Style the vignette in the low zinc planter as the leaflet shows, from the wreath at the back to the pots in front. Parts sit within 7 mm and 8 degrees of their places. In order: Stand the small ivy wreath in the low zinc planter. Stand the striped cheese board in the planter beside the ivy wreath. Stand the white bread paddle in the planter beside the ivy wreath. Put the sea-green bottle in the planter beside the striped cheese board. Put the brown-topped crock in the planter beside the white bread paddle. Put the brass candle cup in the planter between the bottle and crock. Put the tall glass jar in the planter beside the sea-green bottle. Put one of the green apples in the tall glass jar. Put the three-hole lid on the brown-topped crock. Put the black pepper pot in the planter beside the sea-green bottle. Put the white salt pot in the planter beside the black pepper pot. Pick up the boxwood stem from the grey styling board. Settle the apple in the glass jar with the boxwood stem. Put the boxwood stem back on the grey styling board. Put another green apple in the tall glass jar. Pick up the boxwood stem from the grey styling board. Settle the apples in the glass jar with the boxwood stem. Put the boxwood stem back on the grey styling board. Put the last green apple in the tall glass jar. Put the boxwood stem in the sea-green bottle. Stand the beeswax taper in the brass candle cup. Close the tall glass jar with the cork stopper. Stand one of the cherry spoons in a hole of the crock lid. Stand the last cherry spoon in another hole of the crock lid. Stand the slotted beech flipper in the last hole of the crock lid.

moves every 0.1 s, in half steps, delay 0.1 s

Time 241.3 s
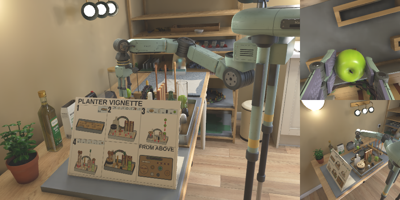C522 R463609567499600500550501586045e546564601

R550418504501504498500e540452505
R563432506e550456511
R577454507499504497500
R585476509498504499500
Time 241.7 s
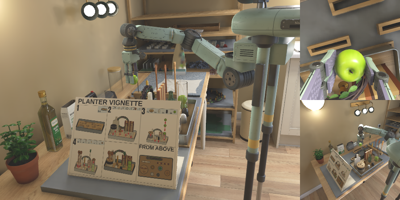C522 R475592568499600500552500585045e554554603

R590492509
R590498509499504497500
R581502508
R568502506
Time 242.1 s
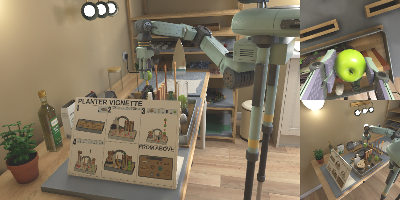C522 R494590570499600500555500584045e570552610

R552502505498502499500
R540502505
R531502504
R532502502
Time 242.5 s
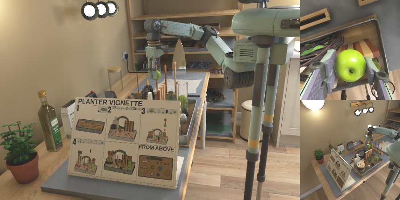C522 R504590571499600500556501583045e580552613

R548500503500502500500
R565500507500504500500
R583500509
R593502508499504497500e585510509
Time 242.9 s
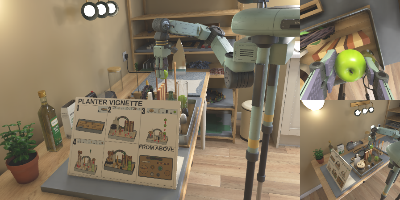C522 R515590573499600500557501582045e590553615

R588504508e583510505
R575506506
R557510504
R546514504
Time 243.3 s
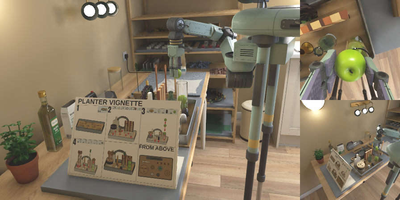C522 R533591574499600500558500581045e607556617

R527514503
R512512503
R504508501
hold
